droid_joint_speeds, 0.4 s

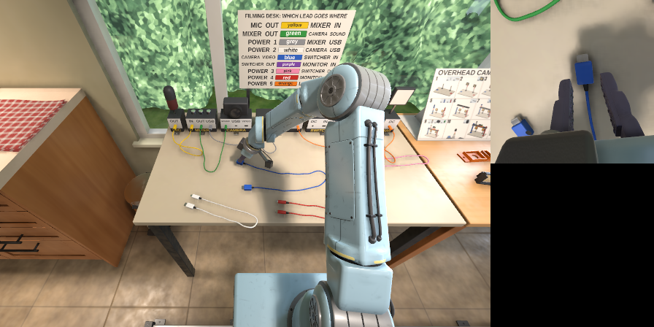R joints 6 47 28 104 2 22 -70, 590 201 844, 15 42 -90, 94 -35 -1, 29. Torso joints 484. Base. Head 0 49. Camera 18 185 1469, 66 0 -75, 0 -100 0

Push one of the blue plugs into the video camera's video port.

[-0.03, 0.11, -0.03, 0.01, 0.04, -0.17, 0.08, 0.60, 0.000, 0.000, 0.000, 0.000, 0.00, 0.00]
